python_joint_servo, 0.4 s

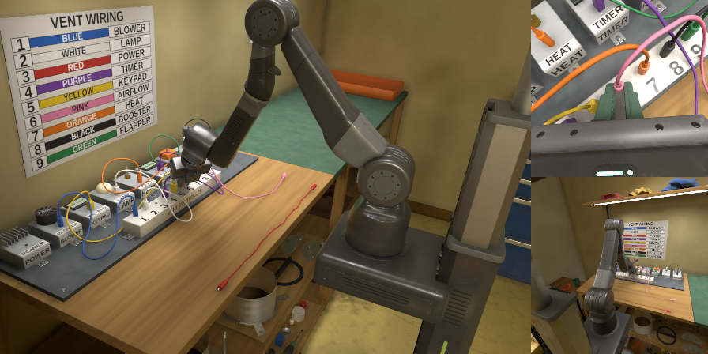R joints -4 52 102 -96 22 130, 646 -36 71, 47 -34 -81, -58 -82 0, 12. Torso joints 503. Base. Camera -54 988 695, 35 -83 -43, -90 -42 7
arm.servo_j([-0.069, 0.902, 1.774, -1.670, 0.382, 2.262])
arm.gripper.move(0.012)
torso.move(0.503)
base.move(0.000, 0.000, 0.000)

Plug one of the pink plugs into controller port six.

arm.servo_j([-0.071, 0.899, 1.778, -1.667, 0.385, 2.262])
arm.gripper.move(0.023)
